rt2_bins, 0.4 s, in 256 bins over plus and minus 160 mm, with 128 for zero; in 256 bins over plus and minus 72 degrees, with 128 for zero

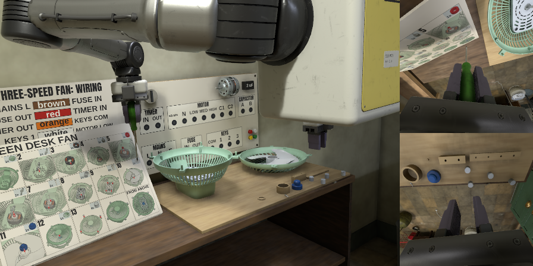R 300 -376 145, 0 0 -100, 7 -100 0, 25. L 543 162 294, 0 0 -100, -56 -83 0, 19. Base. Camera -314 591 431, 77 -60 -20, -62 -78 -6

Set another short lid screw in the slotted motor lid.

0 103 90 70 128 128 128 188 128 128 128 128 128 128 223 128 128 128
